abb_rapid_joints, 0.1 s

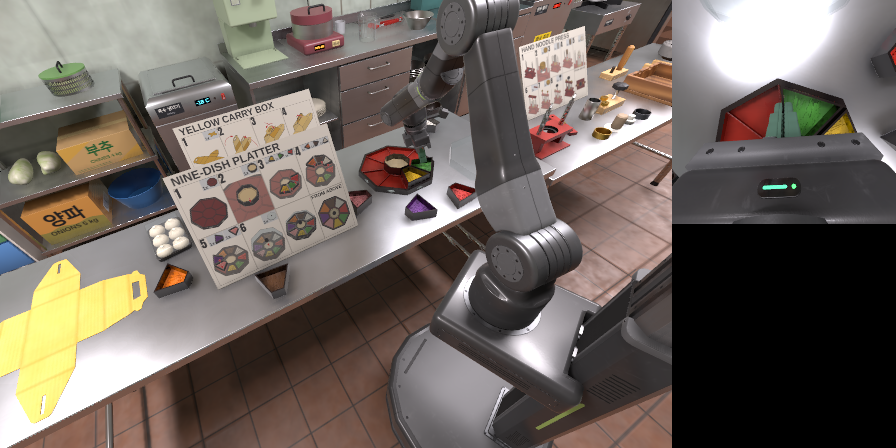R joints 28 47 84 -20 56 118, 456 -356 42, -20 -21 -96, -71 70 0, 2. Torso joints 421. Base. Camera 95 496 670, 47 -51 -72, -78 -63 -7
MoveAbsJ [28.5,46.7,83.9,-19.8,55.6,118.4], vmax, fine, tool0;
g_MoveTo 1.9;
Set_torso [420.7];
Set_base [0.0,0.0,0.0];

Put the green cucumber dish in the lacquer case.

MoveAbsJ [28.5,46.8,83.8,-19.7,55.7,118.3], vmax, fine, tool0;
g_MoveTo 19.9;
Set_base [-0.1,0.1,0.0];
